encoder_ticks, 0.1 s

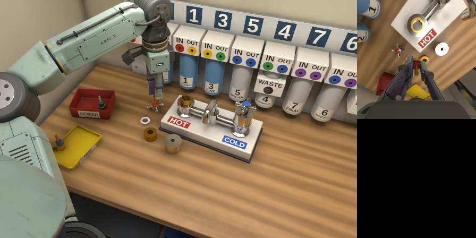R joints -57 116 78 88 -117 -102 16, 728 72 149, -1 0 -100, -79 -61 1, 16. Torso joints 583. Camera 154 -195 689, 65 23 -72, 34 -94 1
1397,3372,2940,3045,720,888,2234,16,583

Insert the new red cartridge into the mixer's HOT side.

1482,3359,2952,2989,747,881,2109,0,584
